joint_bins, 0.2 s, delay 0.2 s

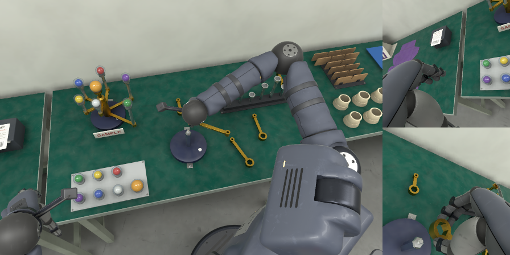R joints 108 29 -106 113 74 -102 134, 505 -139 175, 3 1 -100, 62 -79 1, 22, tips 15 25 124, 24 63 126, 6 61 125, -10 43 56, -22 42 51. L joints 61 73 -24 115 76 -97 31, 473 383 311, 0 0 -100, -100 0 0, 96, tips 15 12 123, 21 -106 124, 4 -106 125, -13 -107 122, -28 -104 102. Torso joints 648. Base. Camera 98 242 1008, 39 -36 -85, -67 -74 1

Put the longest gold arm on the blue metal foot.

122 125 126 126 123 130 132 19 128 124 131 128 129 128 128 130 130 128 128 128 128 128 128 127 129 128 128 129 129 127 255 128 128 128 128 128 128 128 128 128 128 128 128 128 128 128 128 128 128 128
